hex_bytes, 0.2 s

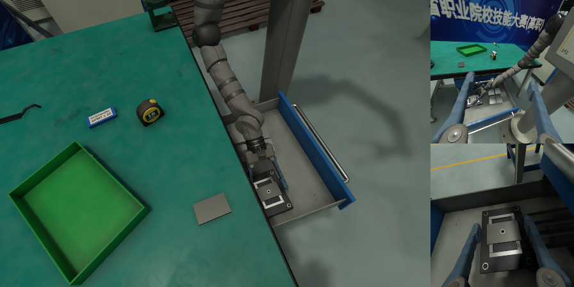R 124 796 278, 25 64 -73, -95 0 -32, 101. L 421 255 464, -95 30 9, 10 0 100, 124. Camera 1351, -7 85 51, 100 8 0

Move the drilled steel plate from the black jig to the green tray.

7DA8018198008008002F7800800800800800800000
